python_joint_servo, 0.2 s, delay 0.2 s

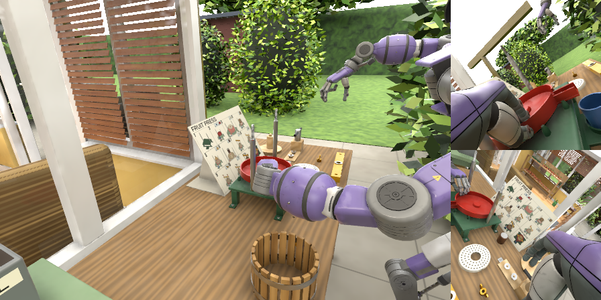R joints 93 122 -63 108 120 -55 -26, 332 -520 303, 0 0 -100, 98 17 0, 71, tips 15 4 124, 24 90 126, 6 89 126, -10 40 65. L joints 85 19 -62 61 121 -51 -78, 580 -68 99, 4 -53 -85, -9 84 -53, 0, tips 15 -42 123, 21 -55 126, 4 -53 125, -13 -57 121. Torso joints 374. Base. Camera 533 717 529, 23 -90 -37, -97 -24 -4
right.servo_j([1.621, 2.138, -1.091, 1.886, 2.098, -0.953, -0.455])
right.gripper.move(0.071)
right.move_thumb(0.015, 0.004, 0.124)
right.move_index(0.024, 0.090, 0.126)
right.move_middle(0.006, 0.089, 0.126)
right.move_ring(-0.010, 0.040, 0.065)
left.servo_j([1.480, 0.329, -1.085, 1.056, 2.114, -0.889, -1.359])
left.gripper.move(0.000)
left.move_thumb(0.015, -0.042, 0.123)
left.move_index(0.021, -0.055, 0.126)
left.move_middle(0.004, -0.053, 0.125)
left.move_ring(-0.013, -0.057, 0.121)
torso.move(0.374)
base.move(0.000, 0.000, 0.000)

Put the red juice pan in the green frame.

right.servo_j([1.622, 2.139, -1.092, 1.886, 2.098, -0.953, -0.456])
right.gripper.move(0.070)
right.move_ring(-0.010, 0.040, 0.066)
left.servo_j([1.462, 0.321, -1.071, 1.036, 2.120, -0.894, -1.392])
left.move_thumb(0.013, -0.078, 0.102)
left.move_index(0.018, -0.024, 0.108)
left.move_middle(0.005, -0.039, 0.117)
left.move_ring(-0.012, -0.049, 0.118)
